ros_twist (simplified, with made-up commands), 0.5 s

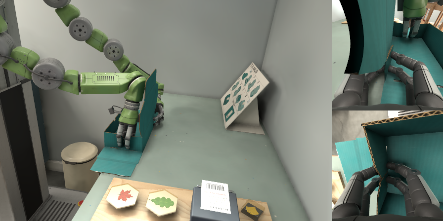R 470 -74 843, -10 -26 -96, 1 96 -26, 0, tips 17 -9 145, 18 4 143, -18 2 141, -18 -11 145. L 545 128 858, 12 -93 -33, -99 -12 -1, 4, tips 18 12 144, 18 -8 142, -18 -9 143, -18 8 142. Base. Camera 727 -888 1381, -11 91 -41, 99 15 7

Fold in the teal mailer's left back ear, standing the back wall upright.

right_twist: {linear: {x: 0.000, y: 0.000, z: 0.000}, angular: {x: 0.00, y: 0.00, z: 0.00}}
right_gripper: {position: 0.000}
right_thumb: {thumb_x: 0.000, thumb_y: 0.000, thumb_z: 0.000}
right_index: {index_x: 0.000, index_y: 0.000, index_z: 0.000}
right_middle: {middle_x: 0.000, middle_y: 0.000, middle_z: 0.000}
right_ring: {ring_x: 0.000, ring_y: 0.000, ring_z: 0.000}
left_twist: {linear: {x: -0.007, y: 0.002, z: 0.000}, angular: {x: 0.02, y: 0.03, z: 0.08}}
left_gripper: {position: 0.009}
left_thumb: {thumb_x: 0.000, thumb_y: 0.022, thumb_z: 0.008}
left_index: {index_x: 0.000, index_y: -0.019, index_z: 0.008}
left_middle: {middle_x: 0.000, middle_y: -0.026, middle_z: 0.012}
left_ring: {ring_x: 0.000, ring_y: 0.031, ring_z: 0.014}
cmd_vel: {linear: {x: 0.000, y: 0.000}, angular: {z: 0.000}}
